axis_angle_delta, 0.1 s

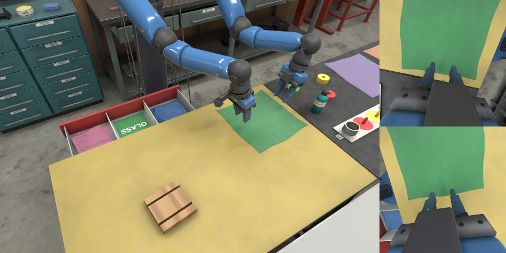R 640 66 900, -1 26 -97, 100 6 0, 37. L 628 277 898, 1 -26 -97, -100 -5 0, 38. Base. Camera 1138 -446 1564, -60 34 -73, 49 87 0

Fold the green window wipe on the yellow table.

right position: 0.0 -0.2 0.0; rotation: 1.00 -0.07 -0.04 0.2
left position: 0.0 -0.2 0.1; rotation: 1.00 -0.06 -0.04 0.2
base: 0.0 1.2 0.1
